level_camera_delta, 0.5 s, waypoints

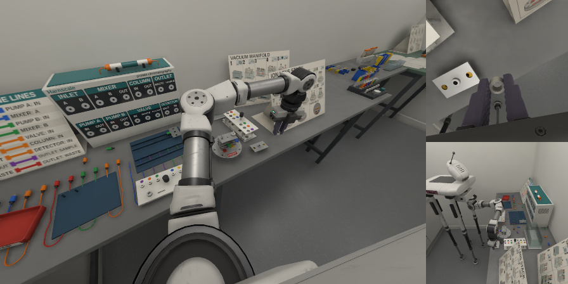R 289 417 473, -1 100 -1, 99 1 16, 18. Base. Camera 505, 0 71 70, 100 0 0

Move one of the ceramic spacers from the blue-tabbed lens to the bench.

R502572500501500499482 B500500500
